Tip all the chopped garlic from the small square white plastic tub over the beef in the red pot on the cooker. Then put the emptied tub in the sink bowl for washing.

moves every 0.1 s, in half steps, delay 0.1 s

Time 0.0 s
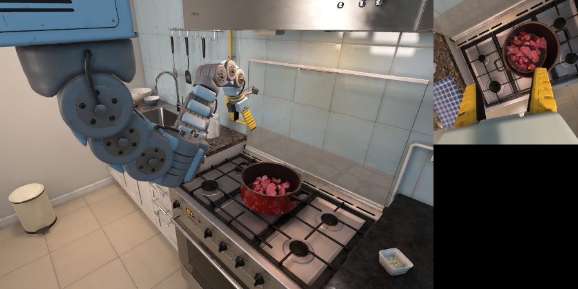C527 R527604502526595520555503416092e483565445

hold
B500495500
B500482500
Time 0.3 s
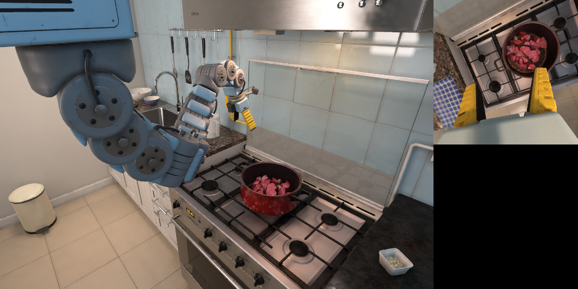C527 R527604502526595520555503416092e483565445

B500466500
B500456500
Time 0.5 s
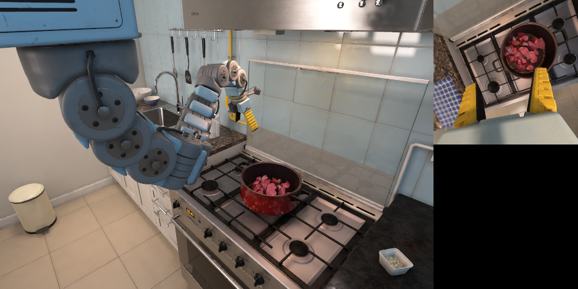C527 R530604498526595520555503416092e485565443

B500454500
B500460500
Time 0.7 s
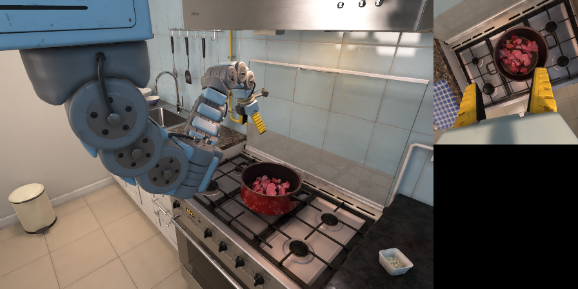C527 R538604490526595520555503416092e491565435

B500473500
B500489500
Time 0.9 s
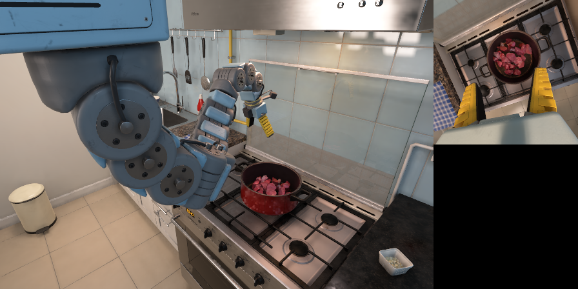C527 R543604483526595520555503416092e498565428

hold
hold
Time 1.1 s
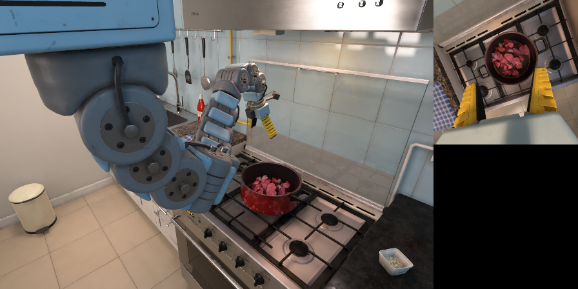C527 R544604483526595520555503416092e500565426

hold
hold
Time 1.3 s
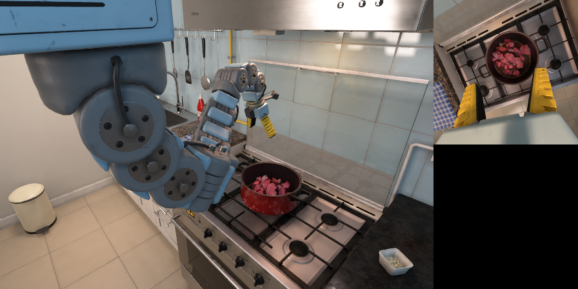C527 R544604483526595520555503416092e499565426

hold
R506504494500502500500
R512510489502504501500
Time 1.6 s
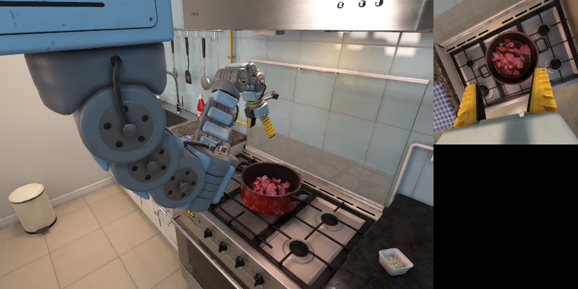C527 R544604483526595520555503416092e499565426

R522518481503506502500
R534524475503508502500
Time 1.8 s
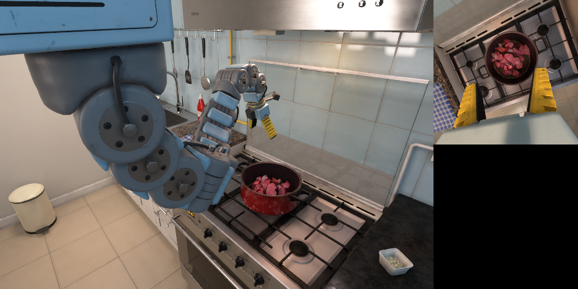C527 R545605482526595520553504415092e499566426

R544532462504512505500
R554540452506516506500
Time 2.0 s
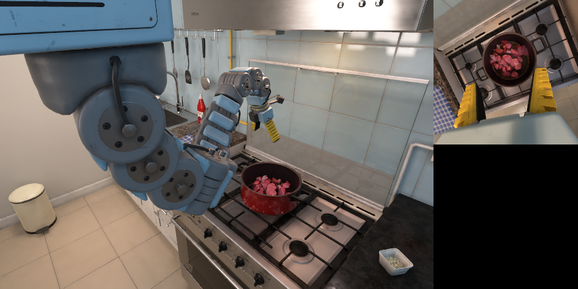C527 R549607479525594521551505414092e501569424

R561546445508518503500
R566546438506518502500
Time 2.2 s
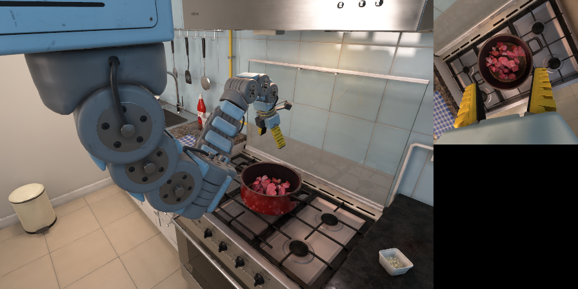C527 R555612474524595521545508411092e503572422

R566550431506518502500
R566544431507518500500
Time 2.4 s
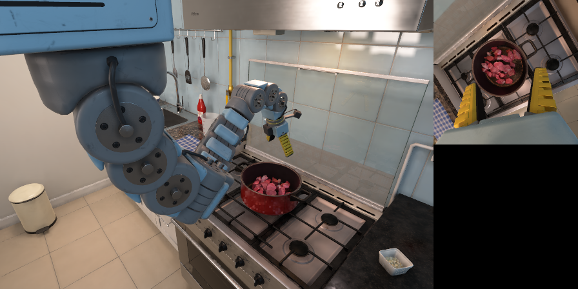C527 R562617467525594522539511409092e506577418

R562544428505516496500
R563542427503516495500
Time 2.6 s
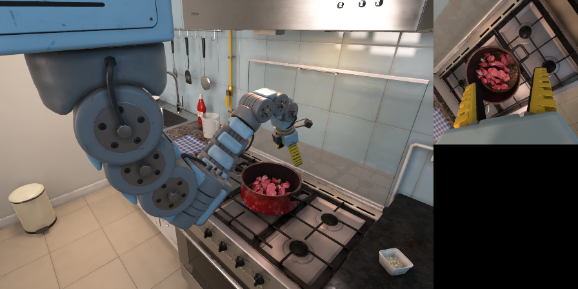C527 R569622459526594523532514406092e509582414

R560538425504516493500
R559538422503516492500
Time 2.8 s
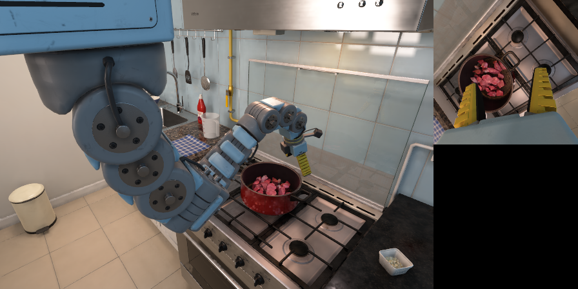C527 R576627451529593523527515405092e511587410

R554540419503514492500
R557532418502514489500e508534460
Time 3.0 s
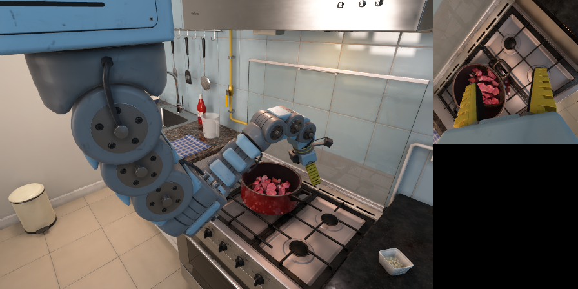C527 R583631442532592523521516404092e513592406

R555530414501512488500e508532460
R551530413499510487500e509540458
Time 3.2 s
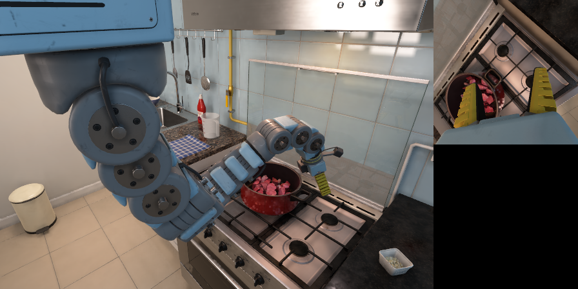C527 R590635432537590522517517403092e514596402

R550526411498510484500e512550450
R548522410498508484500e518558440
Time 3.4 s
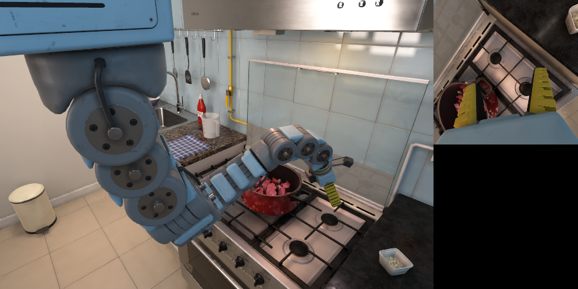C527 R595638423542589520514516402092e516600397

R548518407497506483500e521560430
R545518407495504482500e519560421
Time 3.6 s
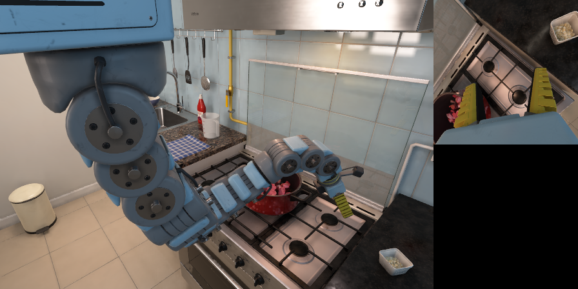C527 R601641413548586519512515402092e518606390

R543516406493502481500e517556413
R541518407493498481500e513552405
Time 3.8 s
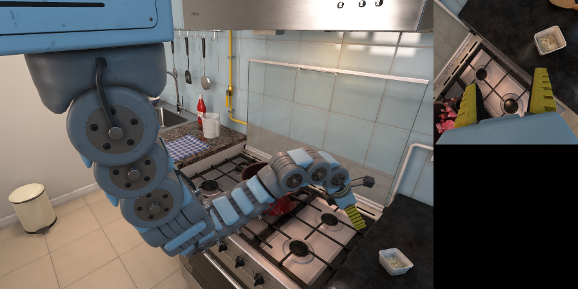C527 R606643402553583516511512401092e520613381

R534520412492496483500e510546403
R529520421492496483500e506540408
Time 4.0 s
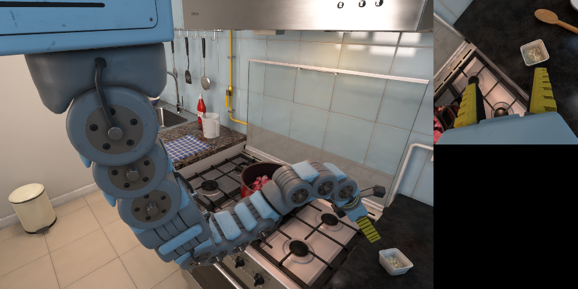C527 R611644392559579515512509401092e522618371

R526516436493494486500e503530420
R518516447493494488500e502522436
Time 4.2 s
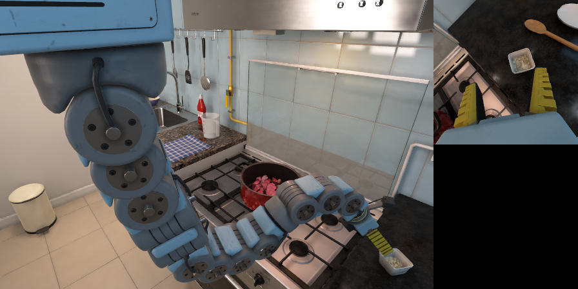C527 R615647381565575513515504401092e524624356

R512510465496496492500e498514456
R506508480498498496500e498508470
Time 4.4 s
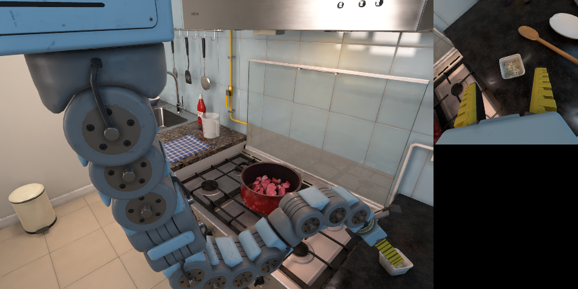C527 R617648377567573513517502401092e524625353

R503504492
R501502496498500499500
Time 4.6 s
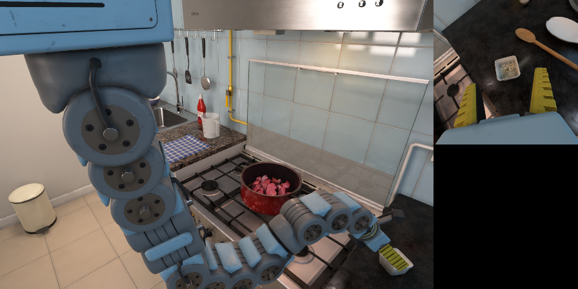C527 R617649374568572513518500402092e524626349

hold
hold
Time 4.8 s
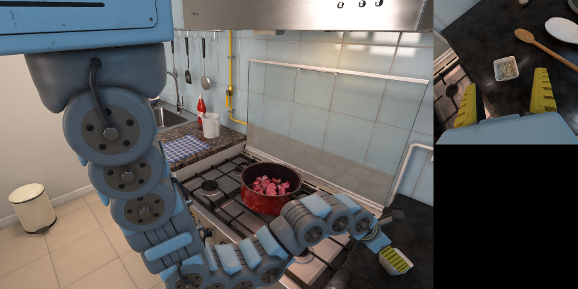C527 R617649374568572512518500402092e524626349

R508508503
R516518506e513502492
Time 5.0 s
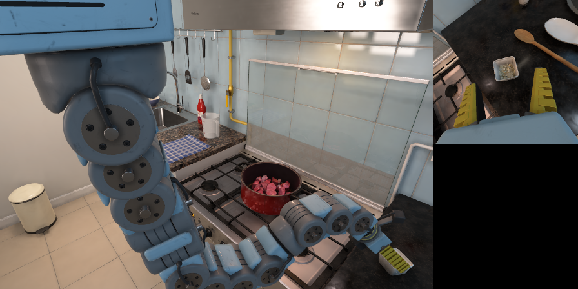C527 R617649374568572512518500402092e524626349

R529530507e523502479
R539542507501502498500e533502476
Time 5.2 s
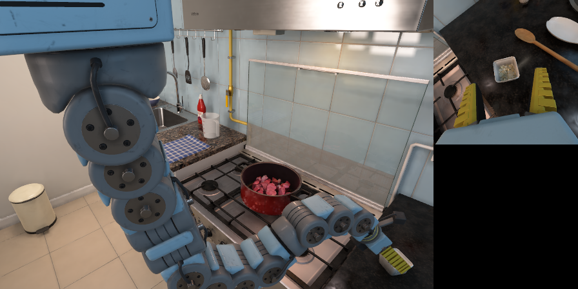C527 R619651374568572512518500402092e525626349

R544550506e536500478
R543548507500500500488e537494484
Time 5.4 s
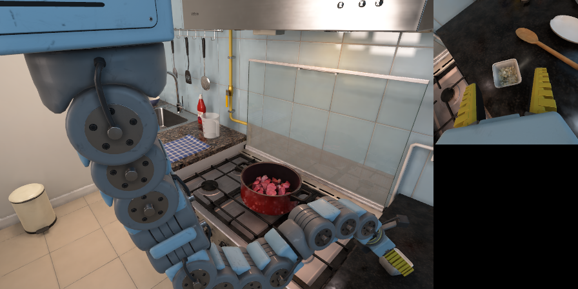C527 R624656375568572512517500402092e529626346

R537538506500500500500e533492491
R528526504e524492497
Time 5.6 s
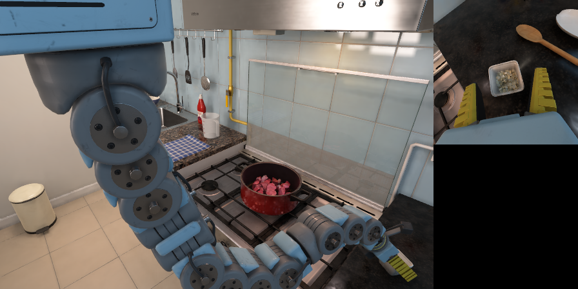C527 R628662376568573512517500402089e533626345

R516518501e513496499
R511510502
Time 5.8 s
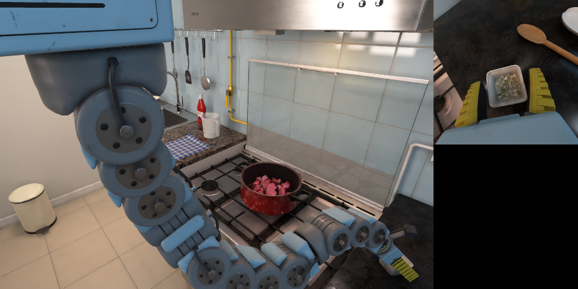C527 R632665376568572512517500401080e536625344

hold
hold
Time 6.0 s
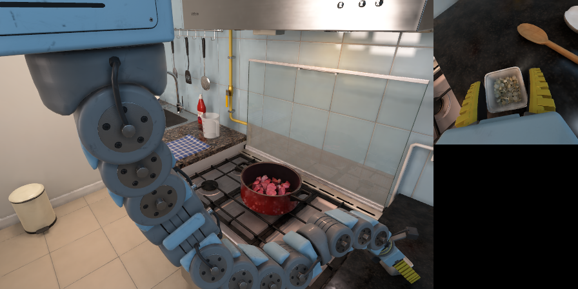C527 R633667376568572512517500401080e537625344

R500500500500500500481
hold
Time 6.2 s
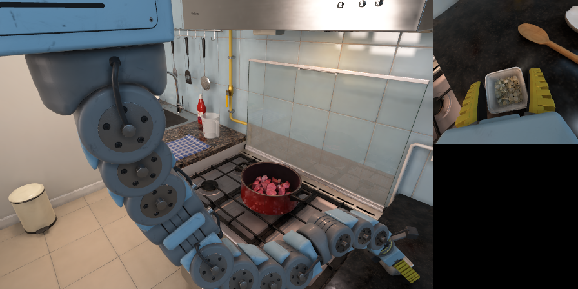C527 R633666377568572512517500402080e537625345

hold
hold
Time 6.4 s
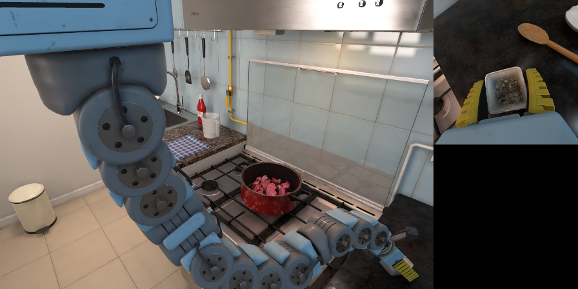C527 R633667377568572512517500402061e537625345

hold
hold
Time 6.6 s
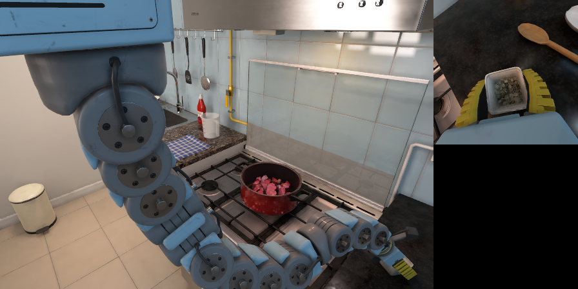C527 R633667377568572512517500402061e537625345

R500500500500500500496
hold
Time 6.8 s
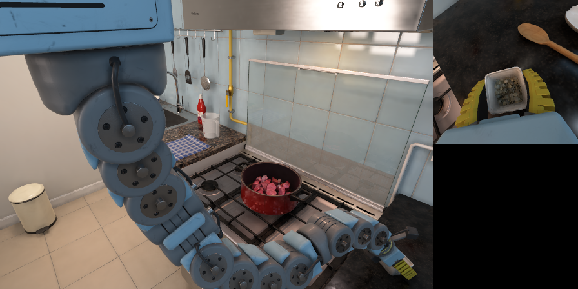C527 R633667377568572512517500401061e537625345

hold
hold
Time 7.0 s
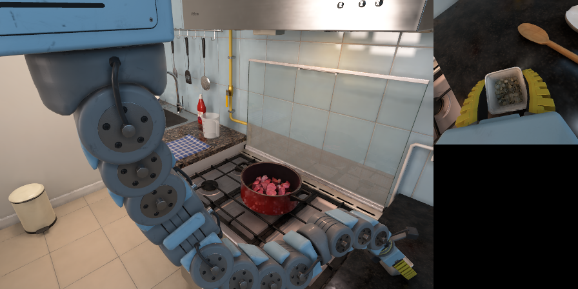C527 R633667377568572512517500401060e537625345

R500494500
R500486500
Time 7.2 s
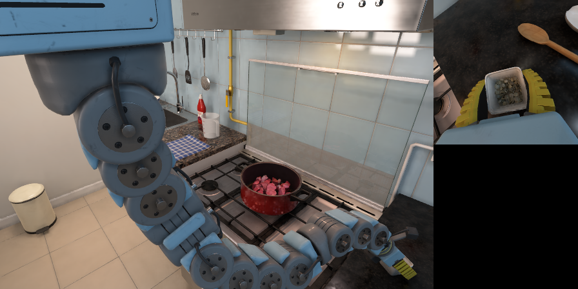C527 R633667377568572512517500401060e537625345

R501474503
R501462510
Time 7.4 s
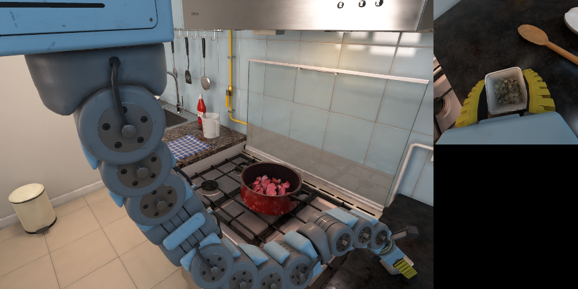C527 R633664377568572512517500402060e538624344

R500450522
R501442532
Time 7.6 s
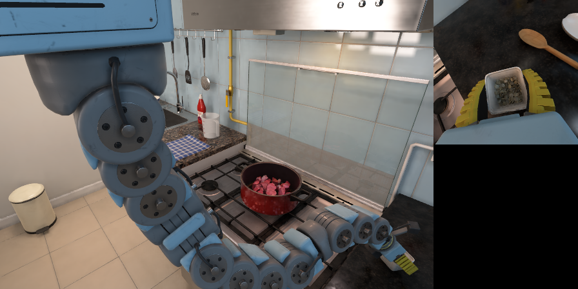C527 R633661378568572512517500402060e538623345

R502440544504504501500
R502444554509506501500
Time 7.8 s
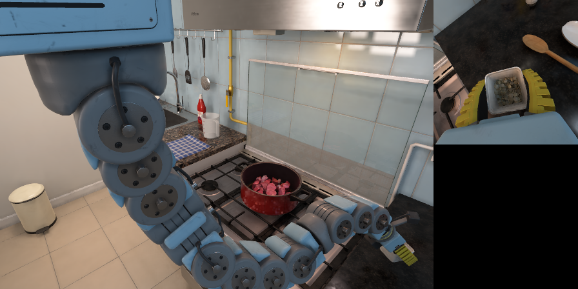C527 R633655381568572512517500401060e539620347

R500458558512510503500
R497474555518514505500
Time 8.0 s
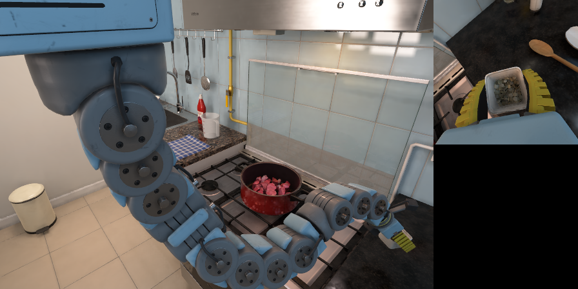C527 R633648387568572513515503401060e541617351

R498488554526518505500
R501496546530520506500
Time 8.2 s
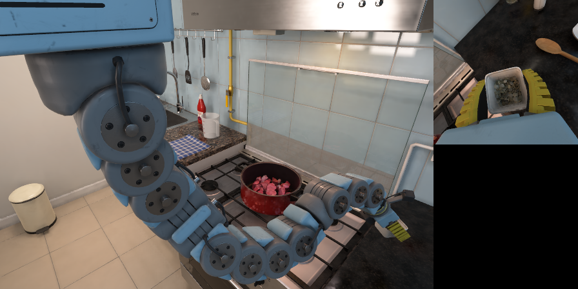C527 R633645393568572514509510401060e542615356

R501500539528518504500
R499500531524514504500
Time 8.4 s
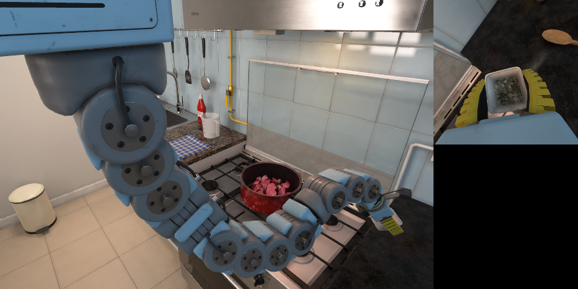C527 R633645400567572518499524403060e542615361

R498500521518510502500
R499500512509506501500
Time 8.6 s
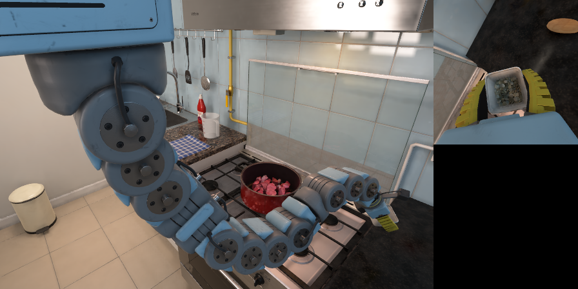C527 R633645402567572520495531405060e542615362

R499500504504504501500
R501500503
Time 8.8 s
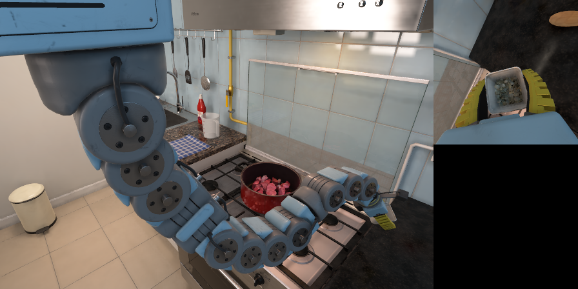C527 R633645404567571521492535407060e541616363

hold
hold
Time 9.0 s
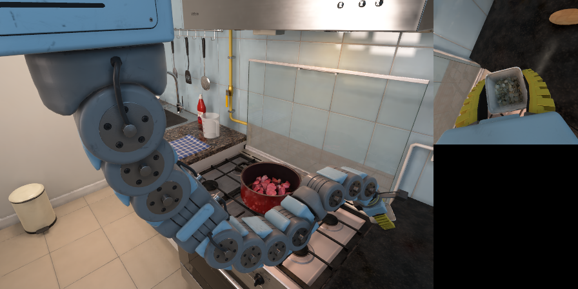C527 R633645404567571521491536407060e541616363

hold
hold
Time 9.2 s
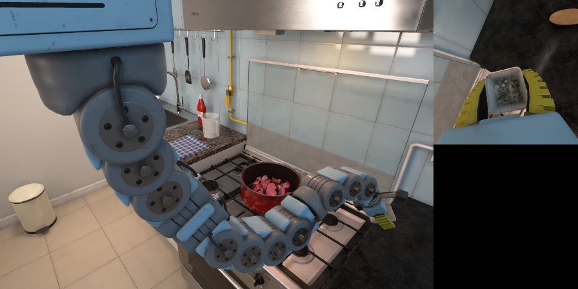C527 R633645404567571521491535407060e541616363

B500501500
B500506500
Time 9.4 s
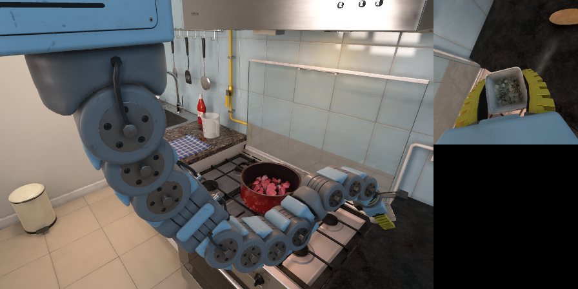C527 R633645404567571521492535407060e541616363

B500515500
B500524500
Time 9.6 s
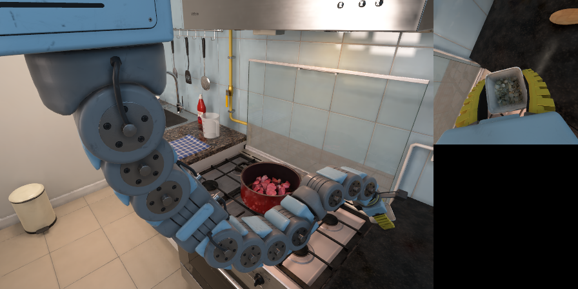C527 R632645404567571521492535407060e541616364

B500533499
B500540499
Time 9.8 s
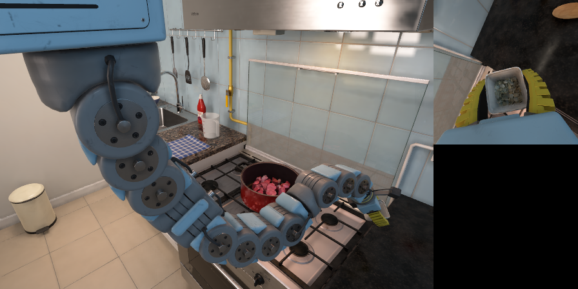C527 R628645410567571521492535407060e535616371

B500547499
B500553500
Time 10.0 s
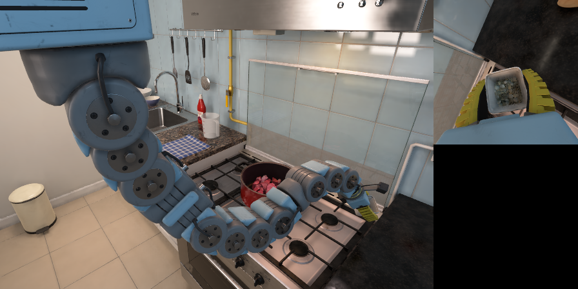C527 R623645415567571521491535407060e532616374

B500558500
B500563499
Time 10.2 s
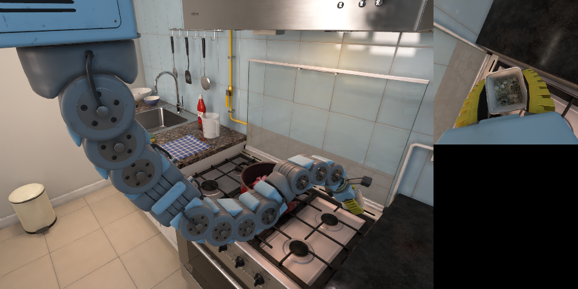C527 R616645423567571521491535407060e524616383

B500566499
B500567499
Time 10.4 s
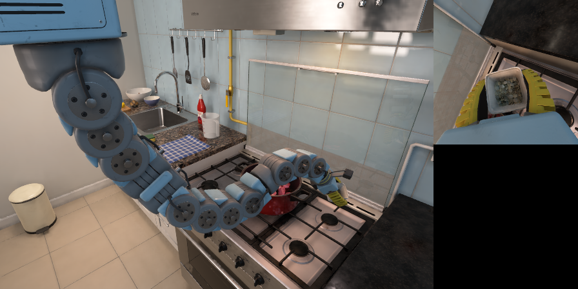C527 R604645437568571521491535407060e510616399

B499567499
B499566499
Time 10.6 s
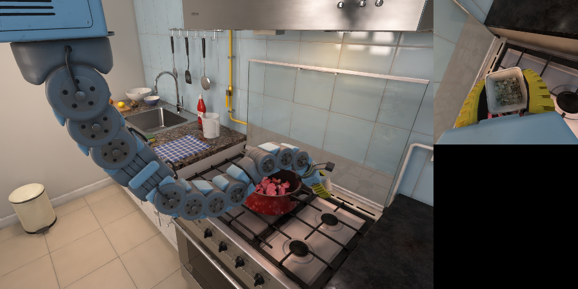C527 R597645445568571520491535407060e505616405

B500565499
B500562499
